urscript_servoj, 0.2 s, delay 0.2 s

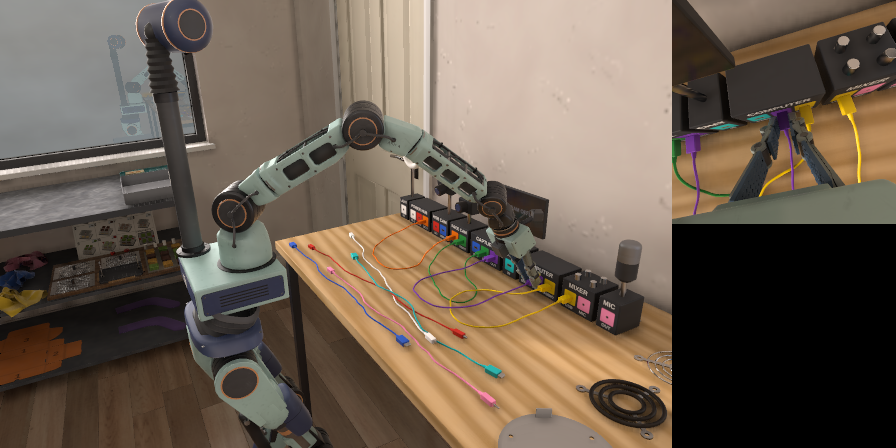R joints 34 54 9 76 16 25 -43, 701 -293 54, 51 -1 -86, -1 -100 1, 18. Torso joints 387. Base. Camera -215 -1141 685, 37 85 -36, 90 -42 -6
servoj([0.6003, 0.9380, 0.1636, 1.3209, 0.2878, 0.4355, -0.7591])
rq_move(222)
set_torso([0.387])
set_base([0.000, 0.000, 0.0000])

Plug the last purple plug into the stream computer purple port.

servoj([0.6041, 0.9307, 0.1628, 1.3296, 0.2872, 0.4436, -0.7591])
rq_move(198)
set_base([0.000, 0.000, -0.0003])
